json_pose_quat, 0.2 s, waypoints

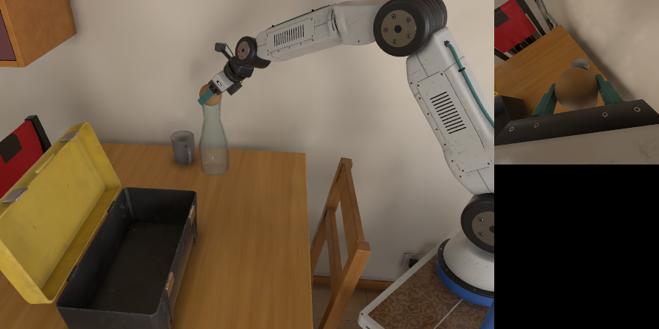R 1051 129 1046, 65 26 -72, 37 -93 0, 69. Camera 69 784 1571, 64 -53 -55, -64 -77 0
{"arm": {"position": [1.051, 0.129, 1.046], "rotation": [0.072, -0.911, -0.172, -0.368], "gripper": 0.069}}

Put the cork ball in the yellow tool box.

{"arm": {"position": [1.049, 0.132, 1.072], "rotation": [0.073, -0.910, -0.176, -0.367], "gripper": 0.059}}
